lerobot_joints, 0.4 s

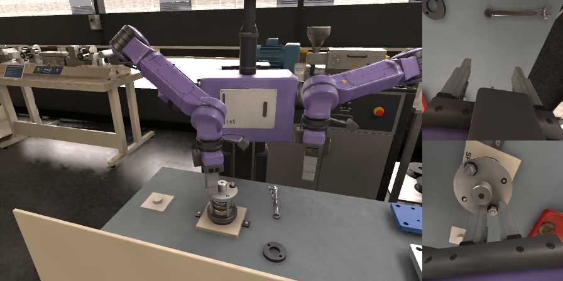R joints 142 25 42 114 -31 -71 151, 436 -111 129, 0 0 -100, 96 27 0, 22. L joints 131 50 63 123 -35 -98 -10, 397 157 171, 0 0 -100, -97 26 0, 70. Torso joints 724. Base. Camera 1064 -57 557, -91 -7 -41, -7 100 -2
{"right_j1.pos": 141.6, "right_j2.pos": 25.3, "right_j3.pos": 42.3, "right_j4.pos": 113.7, "right_j5.pos": -30.5, "right_j6.pos": -70.5, "right_j7.pos": 150.9, "right_grip.pos": 24, "left_j1.pos": 130.9, "left_j2.pos": 49.6, "left_j3.pos": 63.3, "left_j4.pos": 123.3, "left_j5.pos": -35.2, "left_j6.pos": -98.0, "left_j7.pos": -9.5, "left_grip.pos": 74, "t1.pos": 724.3, "forward.pos": 0.0, "left.pos": 0.0, "turn_left.pos": 0.0}

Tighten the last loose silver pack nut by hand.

{"right_j1.pos": 141.5, "right_j2.pos": 26.0, "right_j3.pos": 43.1, "right_j4.pos": 113.8, "right_j5.pos": -30.6, "right_j6.pos": -71.6, "right_j7.pos": 148.1, "right_grip.pos": 29, "left_j1.pos": 130.9, "left_j2.pos": 49.6, "left_j3.pos": 63.3, "left_j4.pos": 123.3, "left_j5.pos": -35.2, "left_j6.pos": -98.0, "left_j7.pos": -9.5, "left_grip.pos": 74, "t1.pos": 724.3, "forward.pos": 0.0, "left.pos": 0.0, "turn_left.pos": 0.0}
